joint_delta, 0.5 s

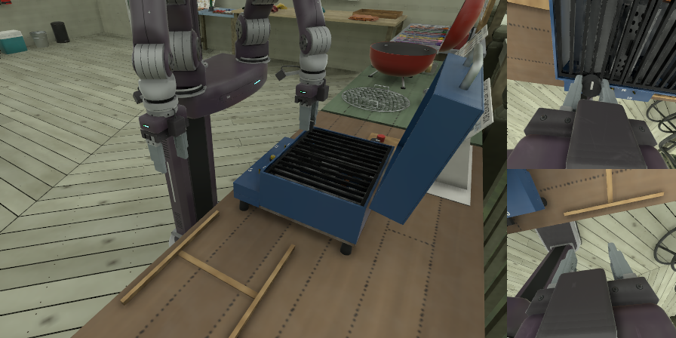R joints 56 9 20 132 0 19 -57, 199 -398 216, 0 1 -100, 0 -100 -1, 60. L joints -35 34 5 107 -2 34 35, 389 -39 212, 2 1 -100, -3 -100 -1, 35. Torso joints 723. Base. Camera 674 -804 594, -43 70 -56, 85 52 0

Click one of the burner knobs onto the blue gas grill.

R500499500501501500499500 L345574488397508541648465 B500500500
